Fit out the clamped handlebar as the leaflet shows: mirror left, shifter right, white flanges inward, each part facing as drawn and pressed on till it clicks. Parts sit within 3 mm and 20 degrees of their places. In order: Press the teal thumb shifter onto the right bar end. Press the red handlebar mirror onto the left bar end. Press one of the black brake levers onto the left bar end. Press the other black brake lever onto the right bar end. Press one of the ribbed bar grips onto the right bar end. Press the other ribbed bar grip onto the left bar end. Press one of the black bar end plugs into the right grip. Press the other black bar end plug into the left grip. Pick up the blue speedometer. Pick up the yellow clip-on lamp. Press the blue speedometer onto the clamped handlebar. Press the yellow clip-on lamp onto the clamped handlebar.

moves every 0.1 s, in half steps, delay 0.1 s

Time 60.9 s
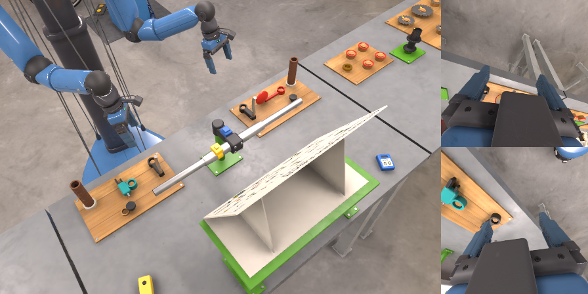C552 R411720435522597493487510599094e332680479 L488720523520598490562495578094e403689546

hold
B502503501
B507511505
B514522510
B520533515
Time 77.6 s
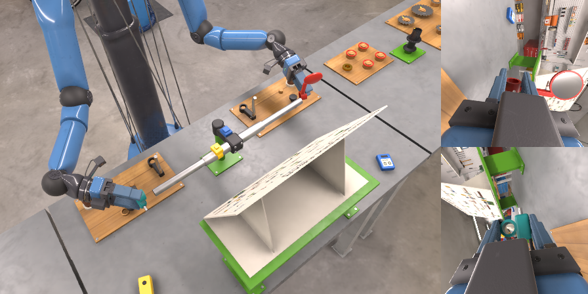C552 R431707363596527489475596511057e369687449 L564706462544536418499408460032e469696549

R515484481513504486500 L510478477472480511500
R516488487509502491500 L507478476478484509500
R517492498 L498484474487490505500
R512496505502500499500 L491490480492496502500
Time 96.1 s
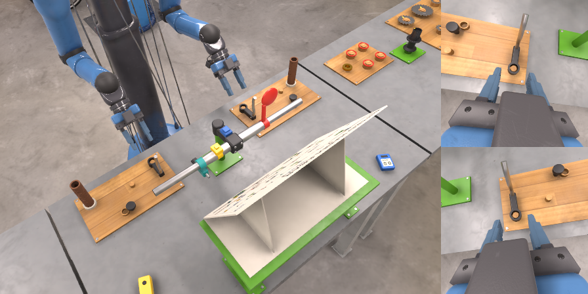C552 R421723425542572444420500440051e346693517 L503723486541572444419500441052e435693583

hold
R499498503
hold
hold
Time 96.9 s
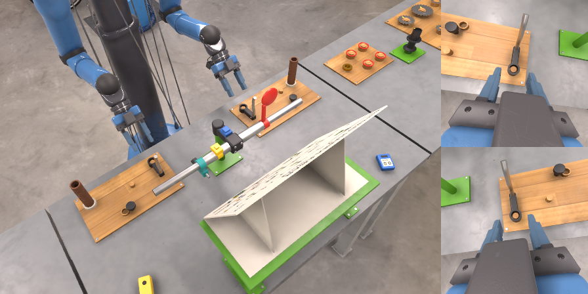C552 R421723424542572445420500440051e346693517 L504723485541572444420500441052e435693583

R504510495 L504510495
R511524487 L510524485
R519542476 L516542475
R523554470 L521554471
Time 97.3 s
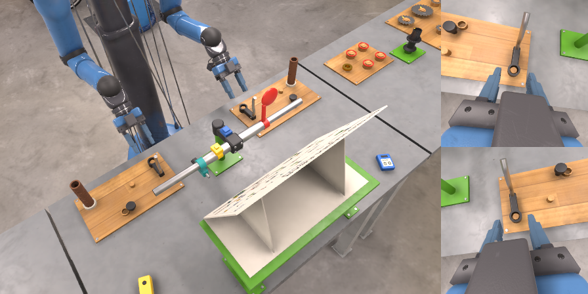C552 R422725423542572444420500440051e347693516 L505726484541572444420500441052e436694582

R519548472 L518546475
R515534481 L513532482
R508522489 L508522489
R503514494 L504514495
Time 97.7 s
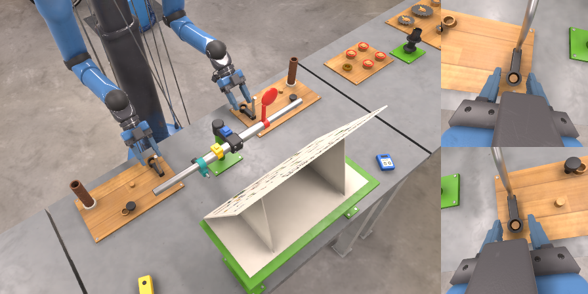C552 R426736417541572445420500440051e351695511 L509736478541572444420500441052e439695577

L502506499
R502502499
hold
R500500500
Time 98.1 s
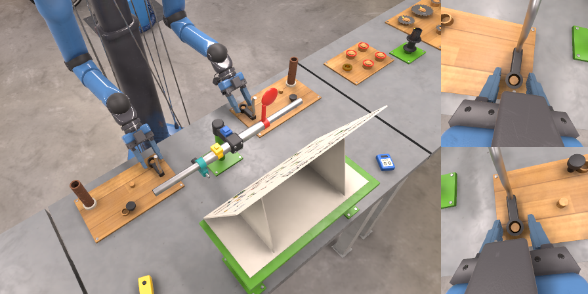C552 R427738416542572445420500440051e352696510 L509738477541572444420500441052e440696576

R498500501500500500460 L500500500502500499460
R498500501500500500460 L500500500502500499460
R500498500500500500460 L500500500500500500460
hold
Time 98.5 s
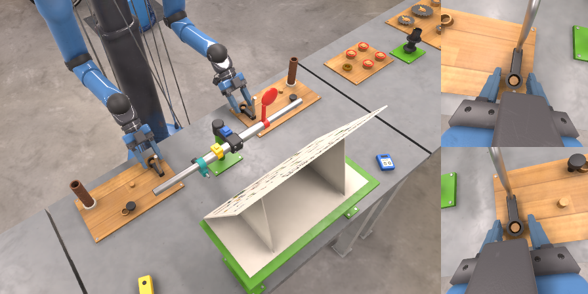C552 R427738416542572445420500440051e352696510 L510738477542572444420501441052e440696576

R500500500500500500460 L500500500500500500460
R500500500500500500467
R500498500 L500496500
R500486500 L500484500
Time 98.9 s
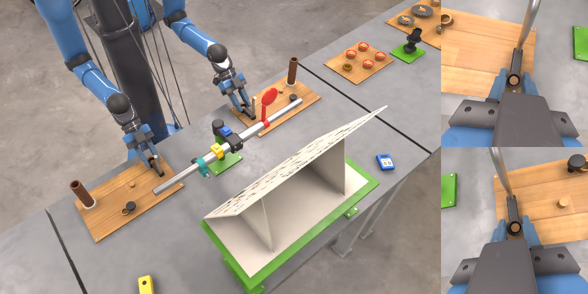C552 R427738416542572444420500440032e352696510 L510738477542572444420500441032e440696576

R500468500 L502468499
R501446488501500497500 L512446496497500504500
R502434474504502495500 L523434492495498507500
R506448460513502486500 L536448483491498516500
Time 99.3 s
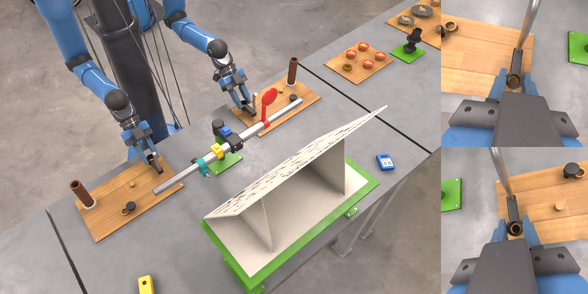C552 R427731415542572445420501440032e353696510 L510731477541572444420499441032e440696575

R511470451522504477500 L545470478485498526500
R511480451524504473500 L545480478482496530500
R507480458523502472500 L540482481479496529500
R504482461522504473500 L536482483479496529500
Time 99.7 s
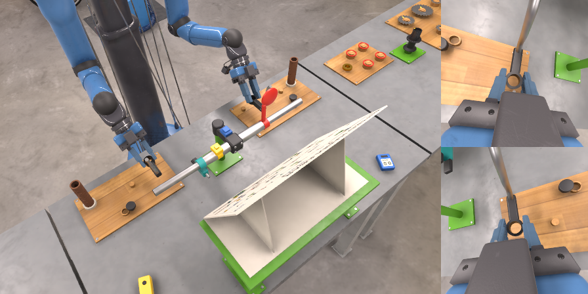C552 R429723406552572454420521444032e361698501 L519723473529572437423479440032e446698564

R505482463523504474500 L535482484480496531500
R507482462524504473500 L535482484480498531500
R508482460523504472500 L537482485482498530500
R508482460523504472500 L538482482482496530500
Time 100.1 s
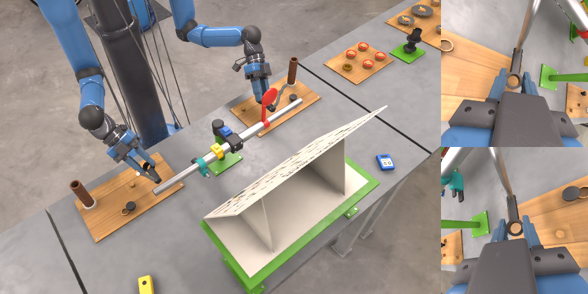C552 R430719397565567465426547452032e367698491 L527719469514567427432453444032e455698556

R506480460524502473500 L538482482480496531500
R504480460524502473500 L536480483480496531500
R504480461524504473500 L535478486479496529500
R506480460522504473500 L535480486481496528500
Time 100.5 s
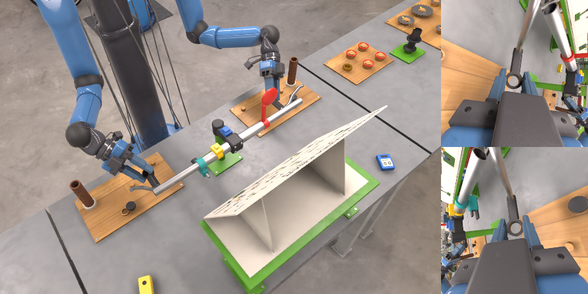C552 R432715388578557476438570464032e369697479 L536715465501557418448430451032e466697550

R506478460522504473500 L537480485482496530500
R505478459524504473500 L539478484480498531500
R505480459524504473500 L539478484480498531500
R505480459524504473500 L539480484480496531500
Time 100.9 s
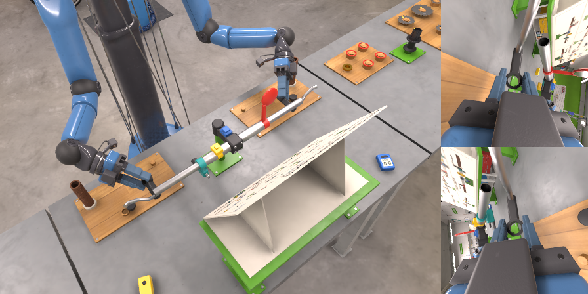C552 R433710379588544482453586480032e370695468 L544710461491544411468414461032e477694547

R504478460523504472500 L537480485480496531500
R503476458523504472500 L538478487482496530500
R504478457523504474500 L540476486481496528500
R505476450523502474500 L548476484481496528500
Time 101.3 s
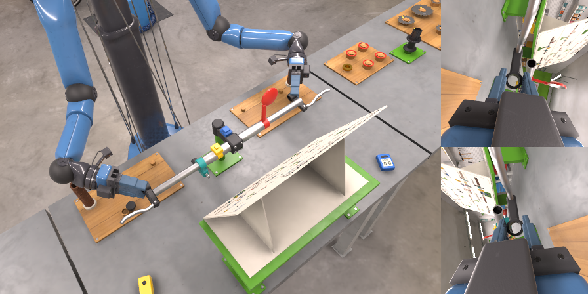C552 R434706370595527487473596499032e370691457 L553706458484527405491404474032e487690543

R506474447521502475500 L551476482483496527500
R511480460513502486500 L536480479489498517500
R515488481504502495500 L517488480
R509492495 L503492489
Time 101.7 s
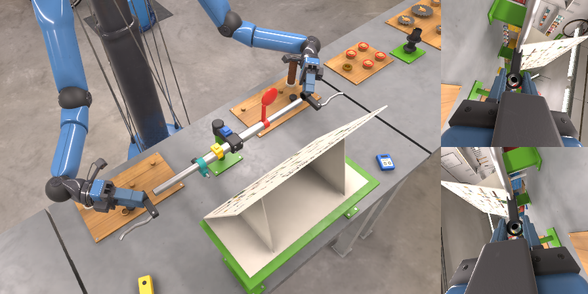C552 R436701359598513488489598513032e370685446 L562701453483513402510402486032e498684540

hold
L496496502
hold
R503500501502500499500 L499500498
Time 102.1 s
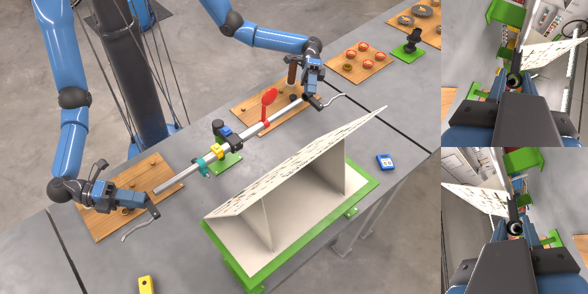C552 R437700359598512488489599513032e371684445 L563700452483512402510401486032e499683539

R506502503 L493500495
R511502508 L486500491499500503500
R512500510 L484500491
R510498511501500497500 L484498491
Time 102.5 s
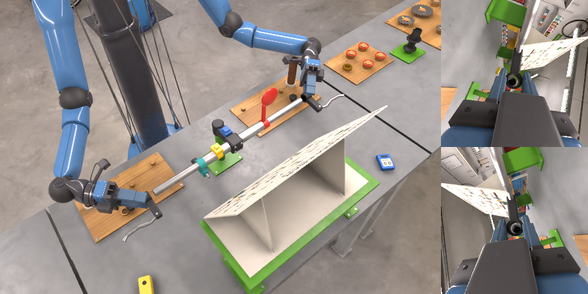C552 R438701359598512488490598514032e371685446 L561701450483512402510402486032e498684539

R507498510 L486498491
R508500507500500500500 L489498492
R505502504 L493498495
R502502504 L496496497
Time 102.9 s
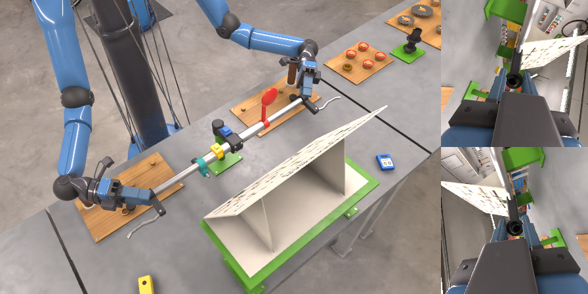C552 R440701361599512488490598515032e372686447 L558701448483512402511402486032e496685538

R503500501 L498498496
R502498499 L498502496
R500496500 L495504498
R496494502 L494502501
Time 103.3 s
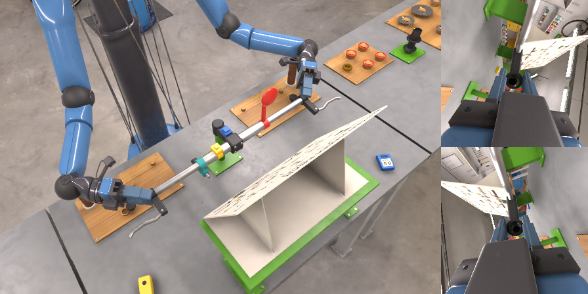C552 R441701361599512488490598515032e372686447 L558701448483512402511402486032e496685538

R497498504 L495498503
R498502505 L497494504
R503500505 L494496501
R506498506 L492498498
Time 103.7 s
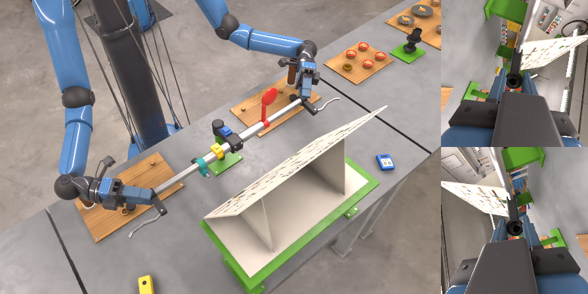C552 R441701361599512488490598515032e372686448 L558701448483512402511402486032e495686538

R505498504
hold
L498498501
hold
hold
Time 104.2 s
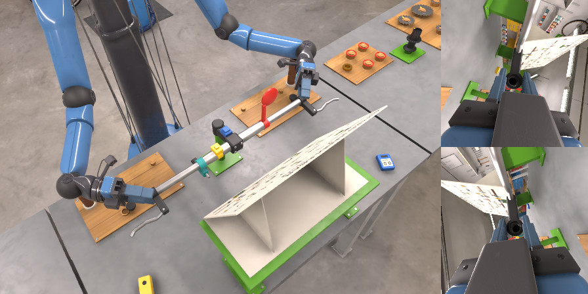C552 R442701362599512488490598515032e372686448 L557701447483512402511402486032e494686538

hold
hold
R497498499
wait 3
R510498511 L488498495
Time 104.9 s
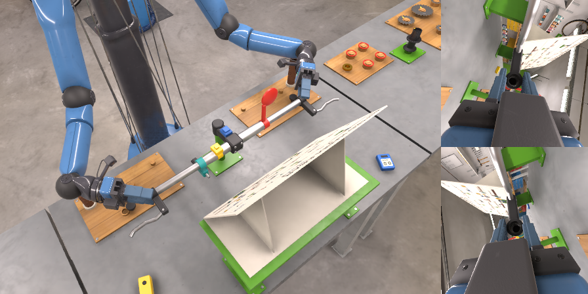C552 R442701362599512488490598515032e372686448 L557701447483512402511402486032e494686538

R524498519 L475498484
R539498531 L458498472
R551498541499500498500 L446498463499500498500
R556498545493500495500 L442498458493500495500
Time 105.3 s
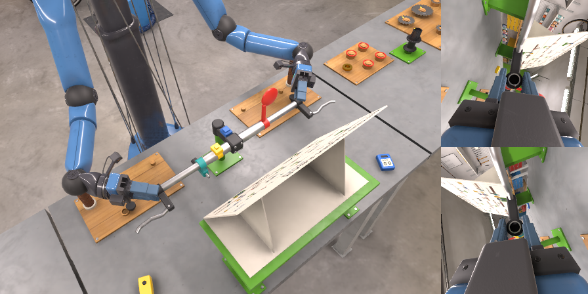C552 R447701366599512488490598515032e374688451 L552701443483512402511402486032e491687538

R556498545488500490500 L439498458489500492500
R557496544487500489500 L441496457485500490500
R555496543485500490500 L442496458485500488500
R547498538488500490500 L449498464486500491500
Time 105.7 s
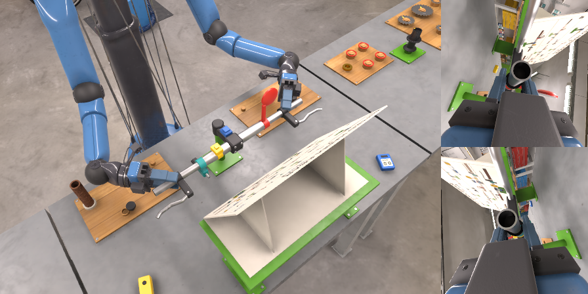C552 R460701375599505487496600508032e377691459 L539701434484506402505400493032e483691537

R542498532492500493500 L457498471490500494500
R531498524495500496500 L468498478
R521498518 L476498485
R515498515 L481498490
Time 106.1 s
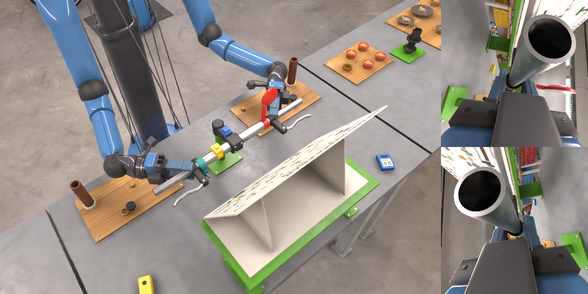C552 R469700382599500487501600501032e379692463 L529700427484500401500400500032e478692536

R517498516 L480498488
R517498516 L477498487
hold
hold
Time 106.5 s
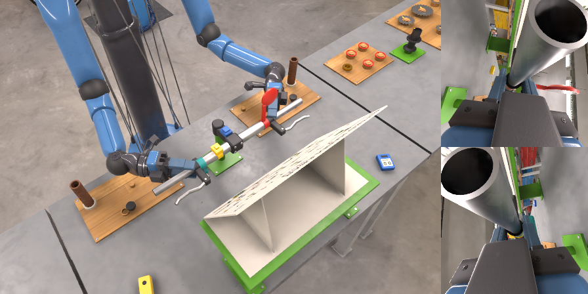C552 R470700383599500485500600500032e379693464 L529700426486500401500400500032e476693537

R508498507 L488498495
R501498502 L496498502
R496498500 L500498504
R494498497 L503498505
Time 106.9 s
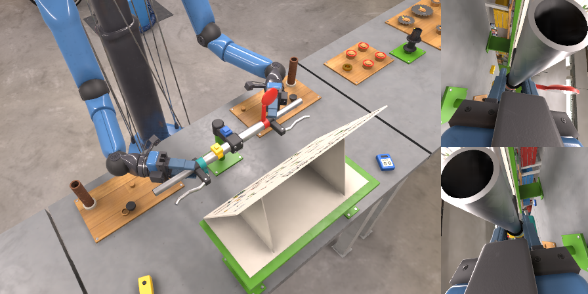C552 R470700383599499486501600500032e379692464 L529700426485500401500400500032e477692536

L504498507
hold
hold
R491498496500500500515 L504498507500502500515
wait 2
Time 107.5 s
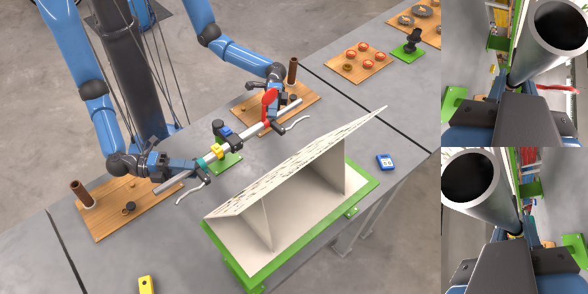C552 R470700383599499487501600500032e379692463 L529700426484500401500400500032e477692536

hold
hold
hold
R493500504 L503500510
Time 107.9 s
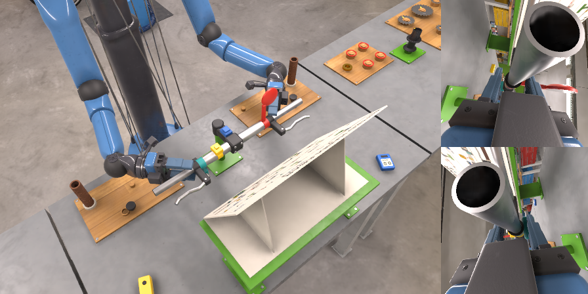C552 R469700382599499487501600500047e379692463 L529700427484500401500400500047e478692536

R477500503 L505500522
R451500506501500502515 L506500546502500499515
R424500511497500504500 L510500574503500496500
R414504516492500511500 L511504589508500489500
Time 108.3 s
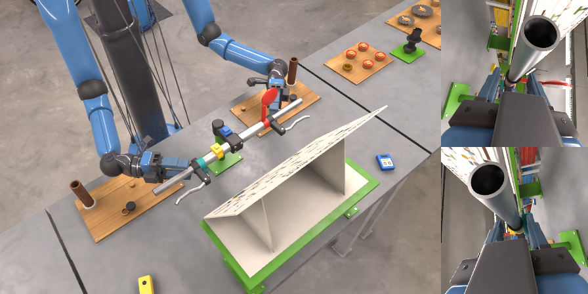C552 R464700383599500487500600501047e377693465 L530700432484501401500400499061e477693539

R416506517483500520500 L510508587514500479500
R427508516478500527500 L511512576520500474500
R437512513477500530500 L512512566523500470500
R441512509477500530500 L509512561523502470500
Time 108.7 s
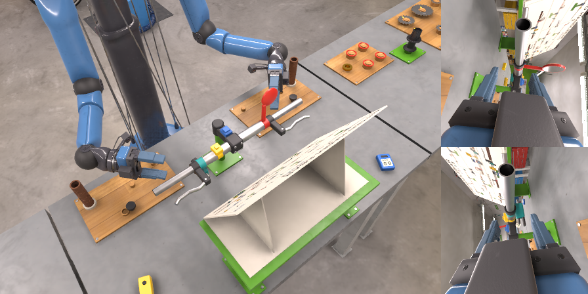C552 R446702387598512486486598490062e370696473 L533702451485513402486402489062e472696547

R441512509477498530500 L508512562523502470500
R441510509478500532500 L509510563523500470500
R439510509477500530500 L509510563523500470500
R439510509477500530500 L509510563523500470500
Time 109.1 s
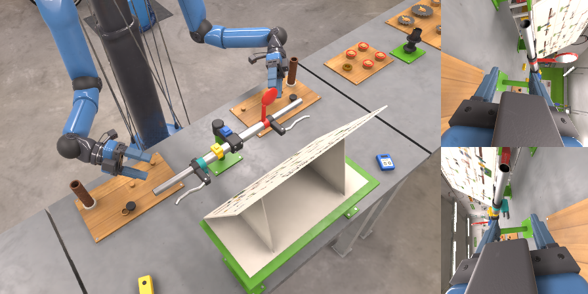C552 R432704389593532482464589474062e368697478 L535705465490532406464410474062e468697551

R438510508477500530500 L508510562523500470500
R438510508477500530500 L508512562523500470500
R438510508477500530500 L509510563523500470500
R438510506477500530500 L509510563523500470500
